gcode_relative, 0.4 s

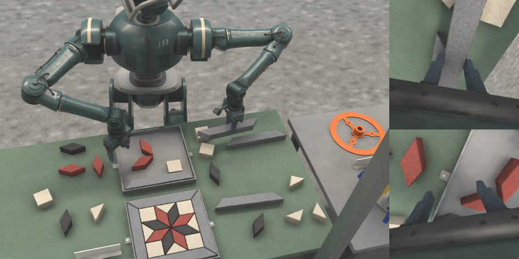R 359 -121 86, -1 0 -100, -73 69 1, 77. L 248 345 107, 0 1 -100, -97 -25 0, 38. Base. Camera 1531 1 1584, -65 10 -76, 8 100 6

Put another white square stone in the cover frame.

T1 G91 G1 X39.7 Y-68.4 Z-1.8 A0.2 B-0.1 C-4.4 S77.5
T2 G91 G1 X35.5 Y-77.6 Z-1.5 A0.1 B-0.1 C-1.4 S25.5
